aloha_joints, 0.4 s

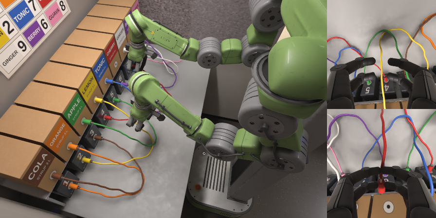R joints -9 -3 72 51 119 146 44, 558 -131 1033, 15 -2 -99, 8 100 -1, 0, tips 18 -8 130, 18 6 130, -18 13 130, -18 -15 131. L joints -10 -32 77 80 122 147 25, 453 122 1011, 20 -7 -98, 28 96 -1, 24, tips 18 20 131, 18 -20 131, -18 -21 130, -18 20 131. Torso joints 764. Base. Camera 221 503 1721, 19 -53 -83, -96 -27 -4
[-0.177, -0.558, 1.337, 1.396, 2.136, 2.574, 0.441, 0.19, 0.018, 0.020, 0.131, 0.018, -0.020, 0.131, -0.018, -0.021, 0.130, -0.018, 0.020, 0.131, -0.159, -0.045, 1.258, 0.891, 2.070, 2.555, 0.761, 0.00, 0.018, -0.008, 0.130, 0.018, 0.006, 0.130, -0.018, 0.013, 0.130, -0.018, -0.015, 0.131, 0.764, 0.000, 0.000, 0.000]

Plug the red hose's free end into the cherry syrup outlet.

[0.067, -0.475, 1.457, 1.206, 2.079, 2.665, 0.284, 0.19, 0.018, 0.020, 0.130, 0.018, -0.020, 0.131, -0.018, -0.021, 0.130, -0.018, 0.020, 0.131, -0.162, 0.132, 1.151, 0.807, 2.128, 2.496, 0.733, 0.00, 0.018, 0.010, 0.116, 0.018, -0.021, 0.107, -0.018, -0.014, 0.110, -0.018, 0.014, 0.109, 0.764, 0.000, 0.000, 0.000]
